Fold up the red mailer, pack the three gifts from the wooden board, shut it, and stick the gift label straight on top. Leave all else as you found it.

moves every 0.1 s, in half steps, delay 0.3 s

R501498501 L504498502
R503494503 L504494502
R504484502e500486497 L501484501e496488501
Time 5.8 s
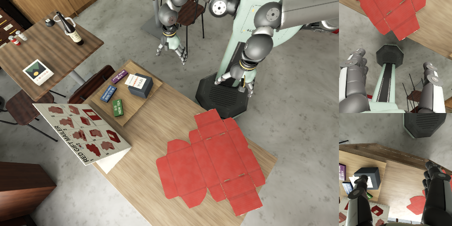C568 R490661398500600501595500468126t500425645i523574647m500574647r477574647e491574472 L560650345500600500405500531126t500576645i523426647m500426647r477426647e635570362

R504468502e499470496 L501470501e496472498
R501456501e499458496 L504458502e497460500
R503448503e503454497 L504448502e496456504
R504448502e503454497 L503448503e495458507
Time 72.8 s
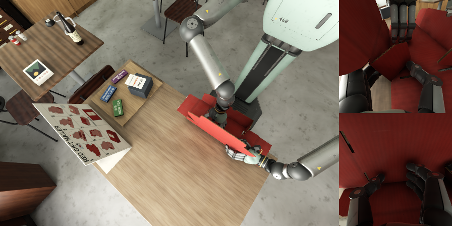C568 R546714318491596475581492442050t500465645i523533647m500533646r477533646e513617392 L569712290426533559567530568048t500534644i523457647m500468646r477471646e672644292

R491440517493500490500t500500499
R483440535491498481500t500503499i500496500
R472448558489494473500
R464452573485494465500
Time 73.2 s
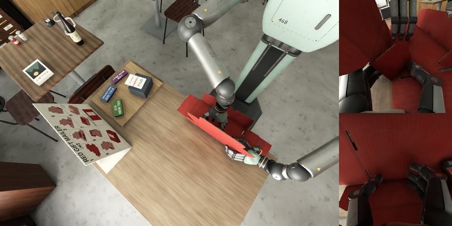C568 R546710319493597475581491442058t500460646i523539647m500535646r477535646e511615394 L569712290426532559567529568049t500536644i523458647m500469646r477471646e672643291

R462466575486500458500e459496648
R461476567492508453500
R463490552500516452500
R461502543505524449500
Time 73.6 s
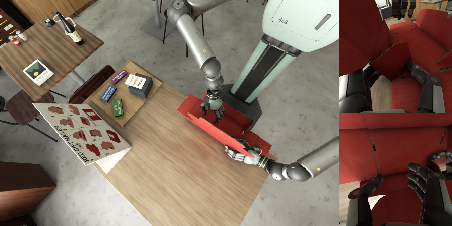C568 R541697330512594467579471446056t500462645i523536647m500536646r477535646e500612418 L569712290426532559567529568049t500536644i523458647m500469646r477471646e672643291

R464508538510528448500
R463510539510530448500
R464508538510532448500
R465510539511530450500
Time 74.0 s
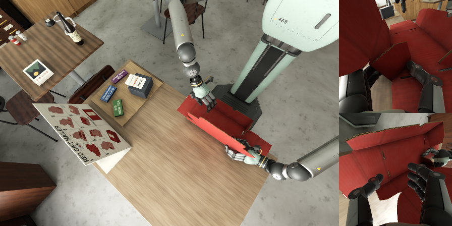C568 R534694342539583461556445438056t500462645i523536647m500536646r477535646e497613442 L569712290426533559567529568049t500536644i523458647m500469646r477471646e672643291

R467512535514530450500
R472514528518530451500
R475516523522530453500
R479518519526528455500
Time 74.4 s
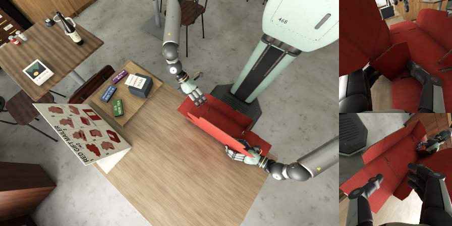C568 R526695351559567455515436425056t500462645i523536647m500536646r477535646e498616453 L569712290426533559567529568049t500536644i523458647m500469646r477471646e672643291

R482518516529526455500
R484520515532526455500
R485520513530526456500
R487518515530524459500
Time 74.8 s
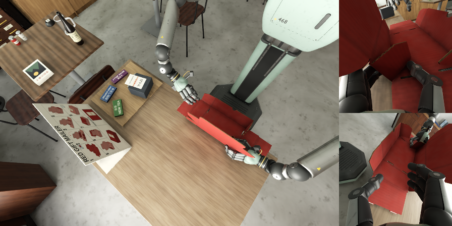C568 R521698357569551450476451416056t500462645i523536647m500536646r477535646e500621455 L569712290426533559567529568049t500536644i523458647m500469646r477471646e672643291

R488514514526522466500
R490512509520518471500
R494508505511510482500
hold
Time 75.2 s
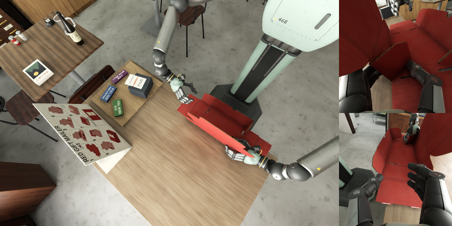C568 R518702360574539446448484416056t500462645i523536647m500536646r477535646e502627454 L569712290426533559567529568049t500536644i523458647m500469646r477471646e672643291

hold
hold
hold
hold
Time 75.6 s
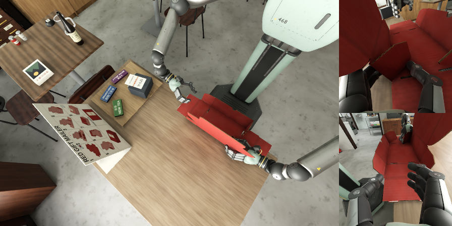C568 R516704362575534443439500421056t500462645i523536647m500536646r477535646e503630454 L569712290426533559567529568049t500536644i523458647m500469646r477471646e672643291

R497502497
hold
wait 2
R485502481503510503500e500498503
R469504460507520507500
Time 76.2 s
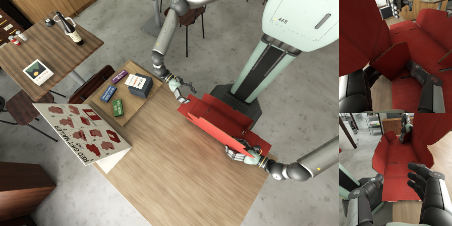C568 R516704361575534443439499421056t500462645i523536647m500536646r477535646e503630453 L569712290426533559567529568049t500536644i523458647m500469646r477471646e672643291

R455506444509530510500
R445508431511536512500
R441510423512540513500
R442510421512540513500
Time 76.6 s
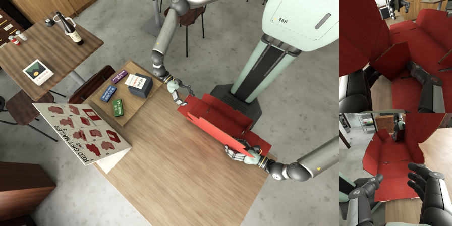C568 R511705356567539437432500427056t500462645i523536647m500536646r477535646e503630453 L569712290426533559567529568049t500536644i523458647m500469646r477471646e672643291

R449508422509532510500
R461508424505524509500
R487506429503514506500
R514504441e502508460
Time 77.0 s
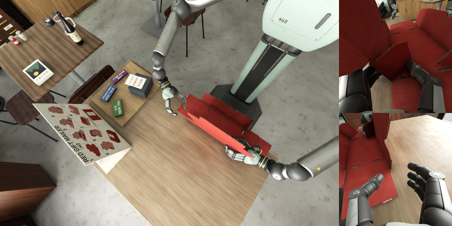C568 R500707341547549426416499446056t500462645i523536647m500536646r477535646e504634452 L569712290426533559567529568049t500536644i523458647m500469646r477471646e672643291

R539502462
R553498481497498497500
R558498501490492492500
R556498514485488489500
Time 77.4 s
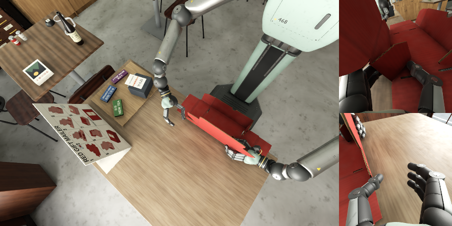C568 R497709325537553423411497455056t500462645i523536647m500536646r477535646e505637442 L569712290426533559567529568049t500536644i523458647m500469646r477471646e672643291

R555500513482484486500
R554502505481484485500
R554504491485488487500
R552502480489492491500
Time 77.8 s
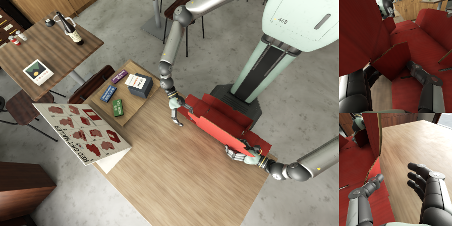C568 R509708326545544422414498450055t500463645i523536647m500536646r477535646e507640444 L569712290426533559567529568049t500535644i523458647m500469646r477471646e672643291

R541500474493496495500t500498500 Lt500504501i500504500m500494500r500492500
R531502475 Lt500506501m500493500r500491500
R515502484t500498499 Lt500507501
R504500496t500498500 Lt500507501i500504499
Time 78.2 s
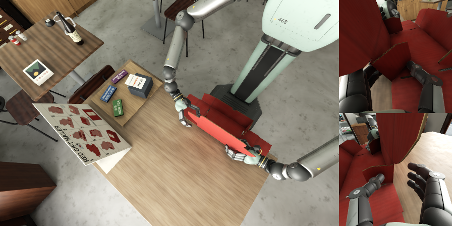C568 R521708323554532422418500443054t500464645i523536647m500536646r477535646e509645442 L569712290426533559567529568048t500535644i523459647m500469646r477471646e672643291

Lt500507501i500504499
Lt500507501
Lt500507501
R501500499t500502500i500497499m500498500r500497500 Lt500508501
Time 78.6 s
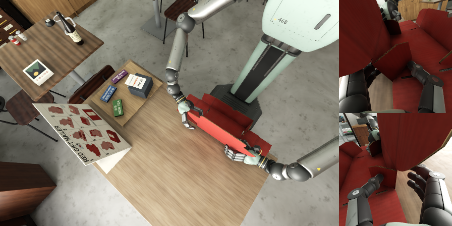C568 R524708321554531422418500443055t500462645i523536647m500536646r477535646e511647440 L568712290426533559567529568057t500537644i523461647m500463646r477463646e672643291

R504500499t500505500i500495499m500495500r500495500 Li500503499
R509502498i500495500 L503522503
R510502496t500505500i500495500m500495500r500495500 Lt500508502i500503500
R512502495t500505500i500496500m500495500r500495500 Lt500509502
R513502496t500505500i500495500m500495500r500495500
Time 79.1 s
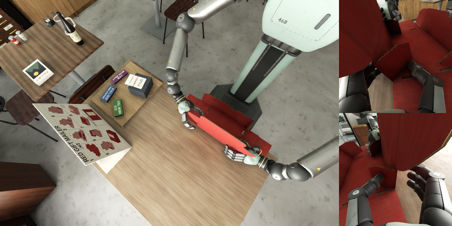C568 R524708321554531422418500443053t500463645i523533646m500534646r477533646e511647441 L568712290426533559567529568058t500538644i523462646m500462646r477462646e672643291

R513502496t500505500i500495500m500495500r500495500 Li500503500
R513502496t500499500i500495500m500495500r500495500 Lt500510502
R513502496i500495500m500496500r500495500
R513502496i500496500m500496500r500495500
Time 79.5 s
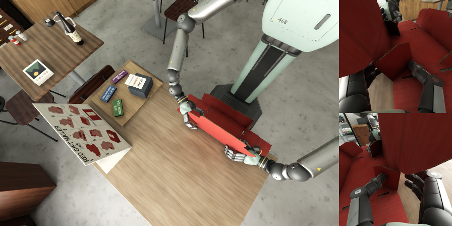C568 R526709320554531422418500443042t500469645i523528646m500528646r477528646e511648441 L568712290426533559567529568058t500538645i523462647m500462646r477462646e672643291

R511502498i500496500m500496500r500495500 Lt500510501
R510502496i500496500m500496500r500495500
R509502498i500496500m500496500r500495500
Ri500495500m500496500r500495500 Lt500511500
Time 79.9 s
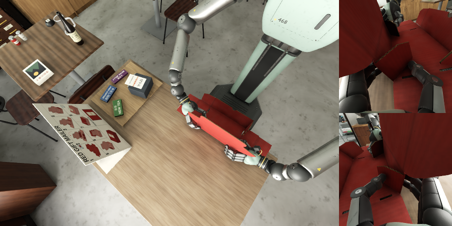C568 R529709319554531422418500443037t500469645i523522646m500523646r477522646e512649441 L568712289426533559567530568058t500538645i523462647m500462646r477462646e672643291

R503500500i500501500m500496500r500498500
Ri500501500m500495500r500501500
Rt500502500i500498500m500499500r500498500
Rt500510498i500493498m500496498r500494498 Lt500511500
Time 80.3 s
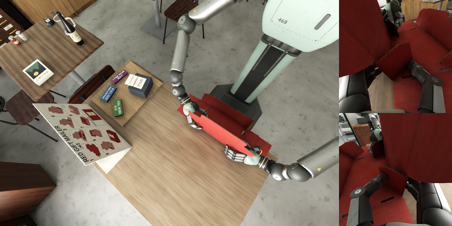C568 R531709319554531422418500443033t500468645i523519647m500519646r477517647e512649441 L568712289426533559567530568058t500539645i523463647m500462646r477462646e672643291

Rt500517496i500490497m500493497r500489497 Li500501499
Rt500518495i500490497m500490497r500488496 Li500499500
Rt500515495i500490497m500489496r500487495 Lt500512501
Rt500510497i500491498m500489497r500486495
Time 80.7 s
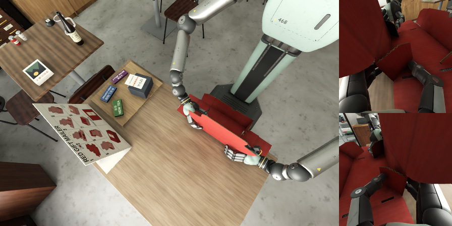C568 R531709319554531422418500443028t500472644i523517646m500517646r477516647e512649441 L568712289426533559567530568059t500539645i523464647m500462646r477462646e672643291

Ri500492499m500490498r500486496
Rt500505499 Lt500511501i500499500
Rt500506499i500495499m500493498r500489496
Rt500507499i500495499m500493498r500488496 Lt500510501
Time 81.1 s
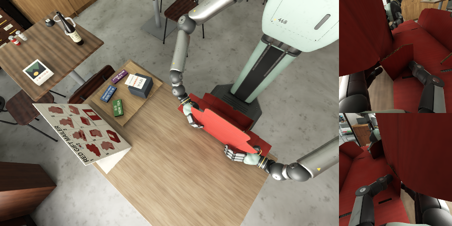C568 R530710319554531422418499443004t500486640i523507644m500508644r477508644e512649441 L568712290426533559567530568059t500540645i523463647m500462646r477462646e672643291

Rt500508498m500493498
Ri500495498m500492497r500487495
Rt500509497i500494498m500491497
R501500499500500500500r500486495 Lt500509501
hold
R503500500
hold
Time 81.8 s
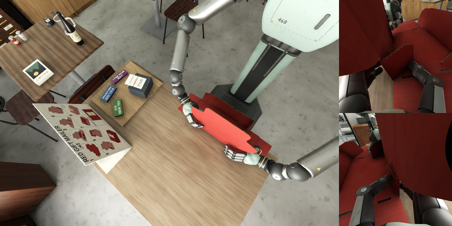C568 R530709319554531422418499443003t500485642i523505645m500506645r477507646e512649441 L568712290426533559567530568059t500540645i523462646m500462646r477462646e672643291

Rt500507498i500496499m500495498r500491496
R507500499t500502500i500499500m500498500r500498499 Lt500509501
R508500500500500497500t500499500i500501500m500501500r500501500
hold
Ri500501499m500501499r500500499 Lt500508501
R506502497t500498500r500500499
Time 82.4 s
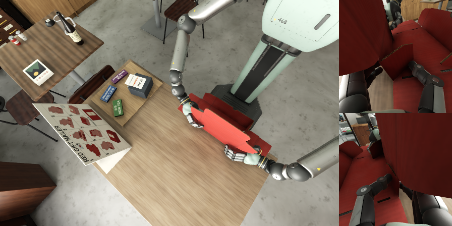C568 R530709319554531422418499443003t500485643i523505646m500506646r477506647e512649441 L568712290426533559567530568059t500539645i523462646m500462646r477462646e672643291

Rt500496500i500503499m500503499r500502499
Rt500489501i500511500m500510500r500509499
R503500500t500483501i500518500m500517500r500516499
Rt500478502i500522501m500521501r500521500
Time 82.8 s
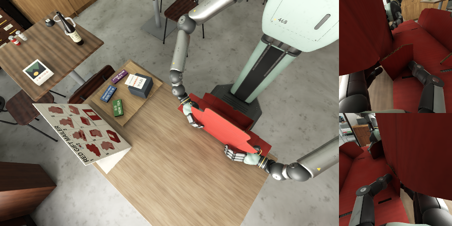C568 R530709319554531422418499443007t500483643i523507645m500508646r477509647e512650441 L568712290426533559567530568059t500539645i523462646m500462646r477462646e672643291

Rt500476501i500525500m500517501r500517501
Rt500475500i500516501m500513501r500513501
Rt500487499i500506500
Rt500499500i500499501
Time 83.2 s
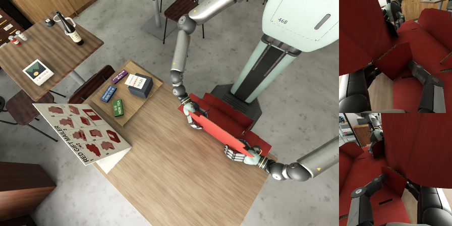C568 R531709319554531422418500443036t500469644i523523645m500523646r477522646e513650441 L568712290426532559567530568059t500539645i523462647m500462646r477462646e672643291

Rt500506501
Rt500507501 Lt500508501i500501500
Rt500506501
Rt500505500
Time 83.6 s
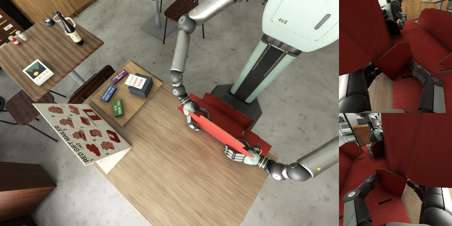C568 R531709319554531422418500443067t500450644i523537646m500535647r477535647e513650441 L568712290426532559567530568059t500539645i523461647m500462646r477462646e672643291

hold
Li500502500
hold
Lt500507501
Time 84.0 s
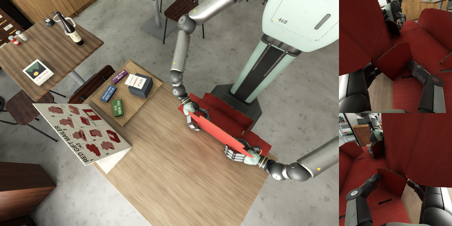C568 R531709319554531422418500443061t500456645i523535647m500535647r477535647e513650441 L568712290426532559567529568059t500539645i523461647m500462646r477462646e672643291

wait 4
Rt500501500
Rt500500499 Li500503500
Rt500499500
hold
hold
hold
R500500500
hold
hold
R497500503
R491498505
R488498508
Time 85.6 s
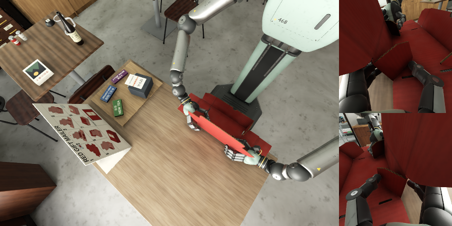C568 R531709319554531422418500443061t500457645i523535647m500535647r477535647e513650441 L568712290426532559567529568059t500539645i523462647m500462646r477462646e672643291

R485498511 Li500503500
R485500513
R485500513
R484500512
